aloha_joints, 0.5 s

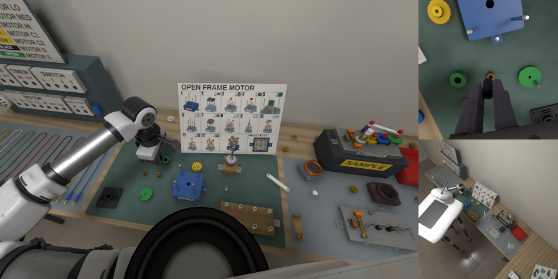R joints -84 87 87 132 91 94 60, 581 112 142, 1 0 -100, -95 30 -1, 13. Torso joints 679. Base. Head -9 52. Camera 244 -11 663, 61 -9 -79, -15 -99 0
[-1.466, 1.512, 1.525, 2.304, 1.590, 1.641, 1.044, 0.11, 0.679, 0.000, 0.000, 0.000, -0.150, 0.909]

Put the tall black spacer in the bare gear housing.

[-1.165, 1.573, 1.445, 2.476, 1.472, 1.642, 0.564, 0.00, 0.676, 0.000, 0.000, 0.000, -0.151, 0.909]
